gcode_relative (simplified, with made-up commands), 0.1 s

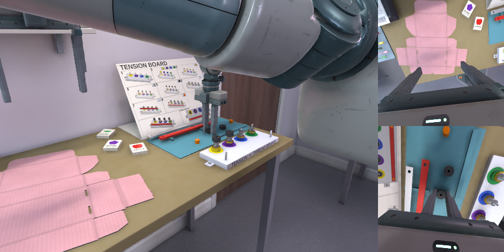R 590 -84 15, 0 0 -100, -99 -14 0, 28. L 471 473 271, 0 0 -100, 0 -100 0, 128. Base. Camera -106 539 380, 75 -56 -35, -60 -80 0

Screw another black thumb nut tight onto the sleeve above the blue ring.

T1 G91 G1 X-0.2 Y-0.1 Z10.2 A0.0 B0.0 C9.5 S0.5
